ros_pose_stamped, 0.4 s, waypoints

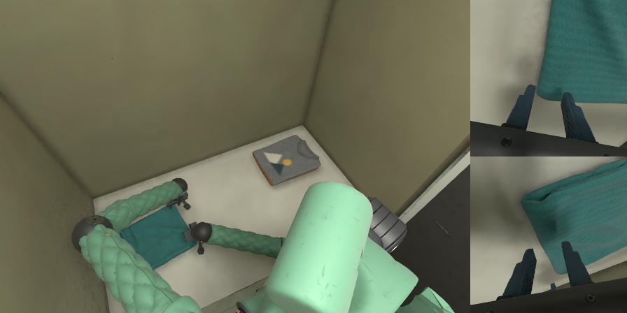R 650 66 75, 54 12 -83, 10 97 21, 36. L 830 49 75, 22 18 -96, 10 97 20, 36. Base. Camera 53 214 1404, 49 -36 -79, -62 -79 -2
right_pose: {position: {x: 0.6495, y: 0.0656, z: 0.0754}, orientation: {x: 0.078, y: 0.953, z: 0.086, w: 0.279}}
right_gripper: {position: 0.0360}
left_pose: {position: {x: 0.8302, y: 0.0486, z: 0.0745}, orientation: {x: 0.060, y: 0.988, z: 0.097, w: 0.108}}
left_gripper: {position: 0.0362}
base: {forward: 0.0000, left: 0.0000, turn_left: 0.000}

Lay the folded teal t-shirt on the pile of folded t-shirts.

right_pose: {position: {x: 0.6525, y: 0.0676, z: 0.0250}, orientation: {x: 0.077, y: 0.953, z: 0.086, w: 0.279}}
left_pose: {position: {x: 0.8312, y: 0.0523, z: 0.0232}, orientation: {x: 0.060, y: 0.988, z: 0.097, w: 0.108}}
